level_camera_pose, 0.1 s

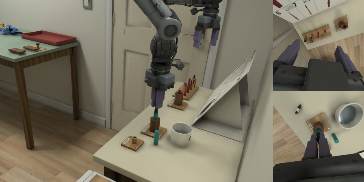R 98 398 772, 0 100 0, 70 0 -72, 9. L 326 245 1094, 0 100 0, -87 0 -50, 94. Base. Camera 518, 3 41 91, 100 -6 0
R524600443500600500570500428009 L582561524500600500413500450094 B500500500

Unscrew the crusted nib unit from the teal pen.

R524600443500600500569500428020
